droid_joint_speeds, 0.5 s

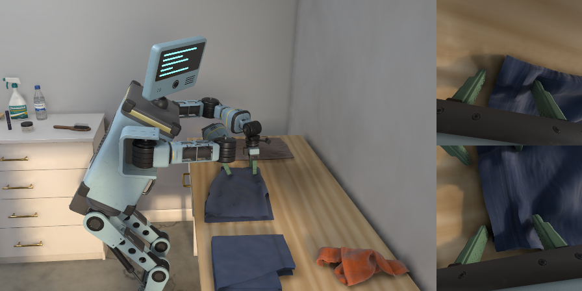R joints 114 -11 -98 90 63 -94 101, 440 127 841, 40 -10 -91, 0 -99 11, 74. L joints 115 30 -93 88 -94 79 -121, 568 130 838, 5 -8 -100, 1 -100 9, 76. Torso joints 373. Base. Camera 187 -1794 1772, 10 92 -38, 99 -10 1

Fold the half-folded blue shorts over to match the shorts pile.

[-0.01, 0.00, -0.01, -0.02, -0.02, 0.01, -0.01, 0.30, -0.01, 0.00, -0.01, -0.01, -0.01, -0.01, -0.01, 0.31, 0.000, 0.000, 0.000, 0.000]
